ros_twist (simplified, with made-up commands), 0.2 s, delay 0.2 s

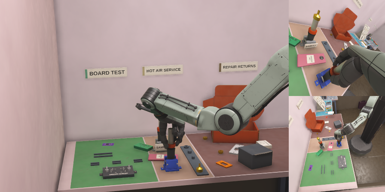R 664 136 121, 1 0 -100, 20 -98 1, 33, tips 18 28 149, 31 79 150, 8 81 150, -13 52 67. Camera -679 993 733, 85 -46 -24, -48 -88 -2

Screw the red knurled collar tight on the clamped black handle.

twist: {linear: {x: 0.001, y: 0.000, z: -0.002}, angular: {x: 0.00, y: 0.01, z: 0.45}}
gripper: {position: 0.037}
thumb: {thumb_x: 0.000, thumb_y: -0.015, thumb_z: 0.000}
index: {index_x: 0.000, index_y: 0.012, index_z: 0.001}
middle: {middle_x: 0.000, middle_y: 0.012, middle_z: 0.000}
ring: {ring_x: 0.000, ring_y: 0.000, ring_z: 0.000}
